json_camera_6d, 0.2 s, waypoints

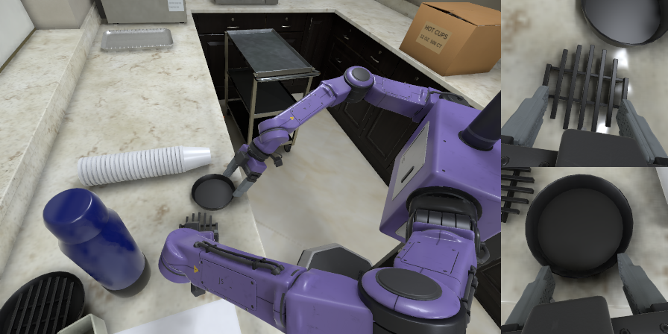R -55 50 774, -58 70 42, -41 -69 59, 77. L -141 184 644, -11 13 99, 99 -1 11, 83. Camera 636, 7 -67 -74
{"right": {"position": [-0.055, 0.050, 0.774], "rotation": [-0.706, -0.169, -0.688, -0.413, -0.692, 0.593], "gripper": 0.077}, "left": {"position": [-0.141, 0.184, 0.644], "rotation": [-0.028, -0.992, 0.123, 0.994, -0.014, 0.109], "gripper": 0.083}}

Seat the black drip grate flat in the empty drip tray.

{"right": {"position": [-0.055, 0.051, 0.775], "rotation": [-0.706, -0.169, -0.688, -0.412, -0.692, 0.593], "gripper": 0.077}, "left": {"position": [-0.141, 0.185, 0.645], "rotation": [-0.027, -0.992, 0.123, 0.994, -0.013, 0.111], "gripper": 0.083}}
